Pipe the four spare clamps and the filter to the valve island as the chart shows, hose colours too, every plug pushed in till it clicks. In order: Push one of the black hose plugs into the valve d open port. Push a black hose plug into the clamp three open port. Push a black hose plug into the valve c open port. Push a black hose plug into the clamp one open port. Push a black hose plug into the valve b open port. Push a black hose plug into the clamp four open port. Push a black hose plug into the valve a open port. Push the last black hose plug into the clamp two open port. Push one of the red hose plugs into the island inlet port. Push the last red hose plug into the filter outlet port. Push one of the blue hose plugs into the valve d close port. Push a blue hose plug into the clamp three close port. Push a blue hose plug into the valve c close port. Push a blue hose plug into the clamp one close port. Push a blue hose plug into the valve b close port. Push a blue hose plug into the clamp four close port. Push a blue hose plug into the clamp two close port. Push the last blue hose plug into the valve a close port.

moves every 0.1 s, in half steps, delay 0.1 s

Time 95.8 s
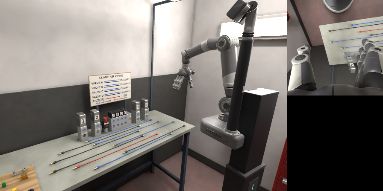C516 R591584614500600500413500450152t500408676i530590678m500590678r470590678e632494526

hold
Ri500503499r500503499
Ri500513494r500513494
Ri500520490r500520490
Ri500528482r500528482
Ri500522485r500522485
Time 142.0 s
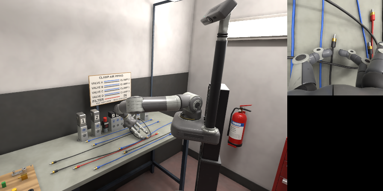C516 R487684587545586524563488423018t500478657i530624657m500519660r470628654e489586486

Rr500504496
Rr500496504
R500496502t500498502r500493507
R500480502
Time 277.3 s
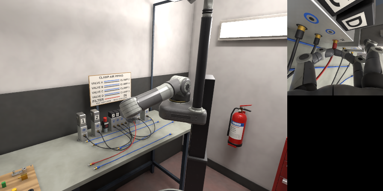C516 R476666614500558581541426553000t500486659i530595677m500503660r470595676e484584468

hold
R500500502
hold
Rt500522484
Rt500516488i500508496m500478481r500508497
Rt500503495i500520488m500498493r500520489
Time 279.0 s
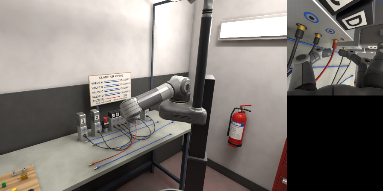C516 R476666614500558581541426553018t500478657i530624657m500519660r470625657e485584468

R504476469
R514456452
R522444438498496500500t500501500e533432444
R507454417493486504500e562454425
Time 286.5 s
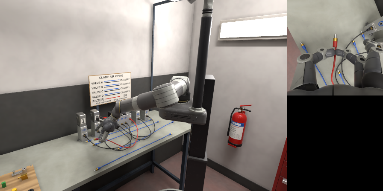C516 R431653509447585508489484598000t500488658i530594676m500509661r470594677e524555434

R513500591506550501500t500521485m500466472e478500511
R513500591506548501500e472498512
R514500593506548501500e461484519
R513502591506550501500m500466471
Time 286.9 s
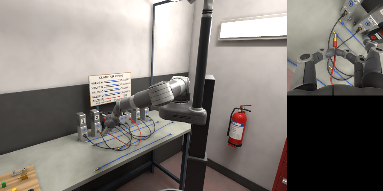C516 R434653530454584530526480595000t500488658i530594676m500508662r470594677e517553438

R513506591508550498500
R513510591508548498500
R511516592506548499500e434496547
R504528587506544499500e438526544
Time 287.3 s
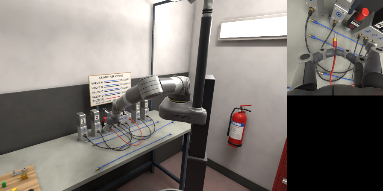C516 R438655551469582548559477577000t500488658i530594676m500508662r470594677e503549447

R494544579504534499500t500521484e440554544
R486550560502520498500
R484546538502508500500
R488532519
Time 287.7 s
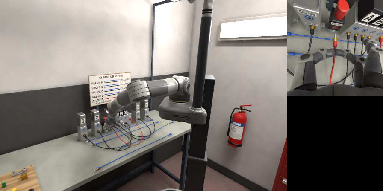C516 R436664567482581555574474562000t500488658i530594676m500508662r470594677e492560455

hold
R500502500
Rt500519487i500498501m500469476r500498500
Rt500516490i500494502m500474481r500495502
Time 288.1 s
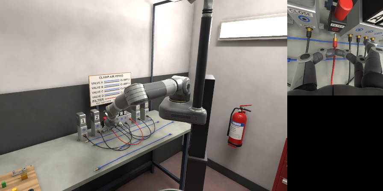C516 R435667568482581556574474562000t500488658i530594676m500508662r470594677e492562456

R500498500t500513492i500493503m500478485r500494502
Rt500511493i500497501m500481487r500497501
Ri500502499r500501500
Ri500504498r500504499
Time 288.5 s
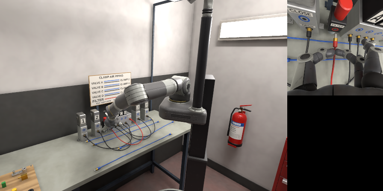C516 R435667568481581556574474562000t500488658i530589679m500509662r470589678e492561456

Ri500504498
R497500503498500498500i500503499r500502499
R490500510497498497500r500501499
R487502515497498497500r500501499
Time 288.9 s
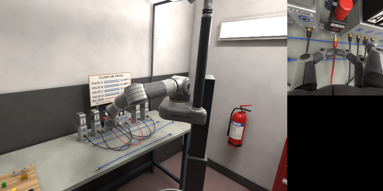C516 R435667569482582555574474562000t500488658i530593677m500509662r470593677e490561458

R488502513498498498500
R490500510498502500500
R490498510498508500500r500501500
R488500513500512500500
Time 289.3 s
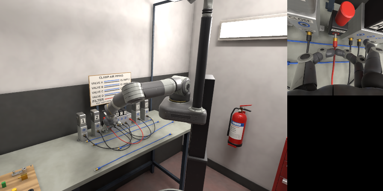C516 R432667571483583554574474562000t500488658i530594677m500509662r470594676e487561461

R489500515502516500500
R490498519502516500500t500513492i500501500m500477484
R489498523500512500500t500515490m500474481
R491500524500508500500t500517488m500471478
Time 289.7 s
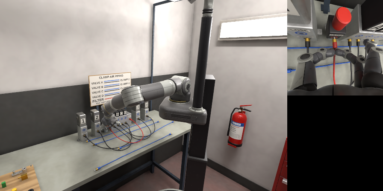C516 R430667573490583555580474554000t500488658i530595676m500509662r470595676e486566462

R489498525t500519487m500469475
R489498523t500521485m500466472
R489498523m500465471
R495500515
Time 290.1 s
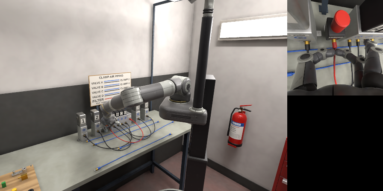C516 R429667574491583555581474552000t500488658i530595676m500509662r470595676e486567463

R498498511
R501500504
R503500495
R505500495
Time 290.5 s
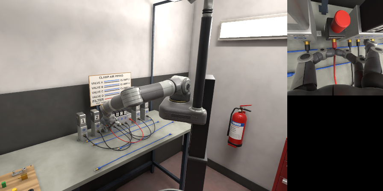C516 R430667574491583556581474552000t500488658i530595676m500508662r470595676e487567462

hold
R502500500t500519487i500498501m500469475r500498501
R502500498t500516489i500495502m500473480r500494502
Rt500513492i500495502m500478485
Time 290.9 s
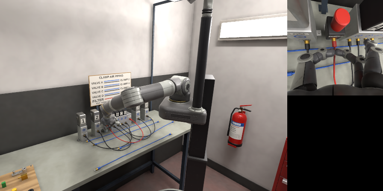C516 R430667574491583556582474552000t500488658i530594677m500508662r470594677e487567462

Rt500511493i500499500m500480486r500499500
R502500500t500503496i500515492m500492492r500515493
Rt500494498i500529483m500505496r500523488
Rt500491499i500524486m500510497r500525485
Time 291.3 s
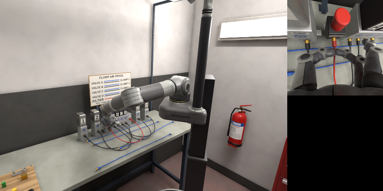C516 R430667573491583556582474552000t500487658i530598675m500509662r470597675e487567462

Rt500491500i500516489m500512499
Rt500494501i500511491m500508501r500513490
Rm500503501r500508494
Rr500506496
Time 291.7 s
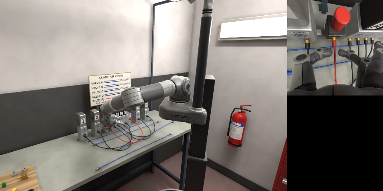C516 R430667573491583556582474552017t500479658i530621660m500519660r470619661e487567461

Rr500504497
hold
Rt500501500
Rr500502498
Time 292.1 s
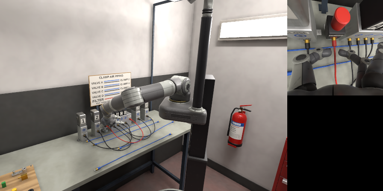C516 R430667573491583556582474552018t500478658i530625657m500519660r470623659e487567461

R501492496
R503478487r500504496
R511462473
R522446460
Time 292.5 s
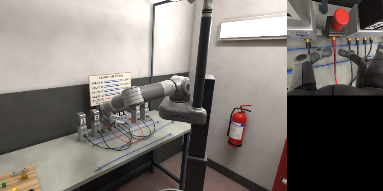C516 R431664571491583556581474552017t500479658i530625657m500519660r470622659e489564458

R546446474500510500500r500504496
R578458510498524502500
R597476545498536502500e502494500
R600490569498542502500e480510521
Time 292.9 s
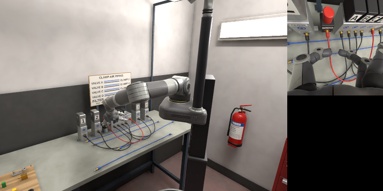C516 R444654569496583556588476542017t500479658i530625657m500519660r470622660e494558454

R598498577498542502500
R596500578498544502500
R596502578498544502500
R596500578498542502500
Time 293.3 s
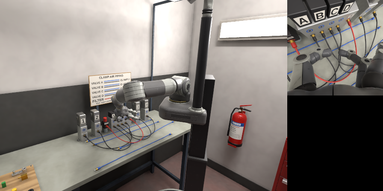C516 R466653586512584553597479511017t500479658i530625657m500519660r470622660e485559463

R596500578500542502500
R596500578500542502500
R596498578500542502500e451520586
R596498576501544504500
